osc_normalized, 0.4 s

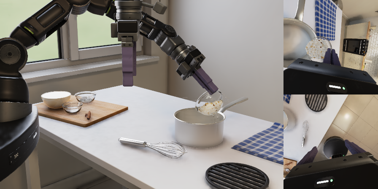R 462 8 324, 0 0 -100, 0 -100 0, 110. L 722 318 208, 63 -40 -66, 36 -61 71, 5. Camera 540 -910 525, -5 96 -26, 100 5 -1

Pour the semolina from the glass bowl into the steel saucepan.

[0.000, 0.000, 0.000, 0.000, 0.000, 0.000, -1.00, -0.071, 0.124, 0.026, -0.304, -0.173, -0.006, 1.00]
